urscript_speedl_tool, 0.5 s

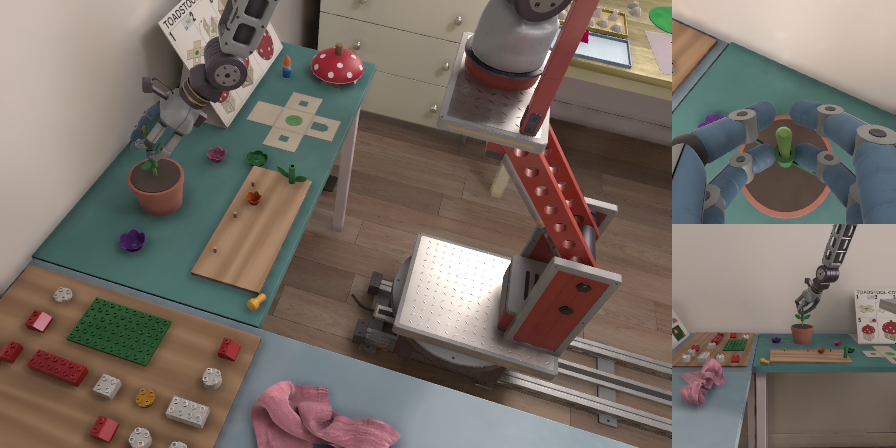R -330 765 842, -68 71 -16, -23 0 97, 9, tips 18 -13 146, 18 12 145, -18 15 146, -18 -14 146. Camera 938, 6 76 65, 100 -8 0

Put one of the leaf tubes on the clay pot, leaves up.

speedl(in_tool([-0.026, -0.001, 0.026, 0.00, 0.00, 0.00]), a=5)
rq_move(237)
set_thumb([0.000, 0.000, 0.000])
set_index([0.000, 0.000, 0.000])
set_middle([0.000, 0.000, 0.000])
set_ring([0.000, 0.000, 0.000])
